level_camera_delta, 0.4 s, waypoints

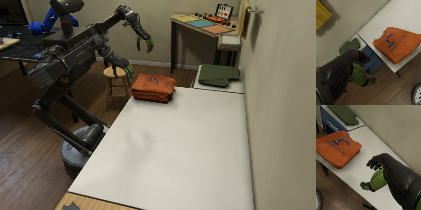R -196 558 1112, 0 100 9, 100 1 -4, 56, tips 15 11 124, 21 82 125, 4 82 125, -13 83 121, -28 85 109. L -104 557 1491, -6 100 -7, -89 -2 46, 57, tips 15 -11 124, 21 -82 125, 4 -83 125, -13 -83 122, -27 -85 109. Base. Camera 776, -1 56 83, 100 2 0

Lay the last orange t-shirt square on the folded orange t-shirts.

done
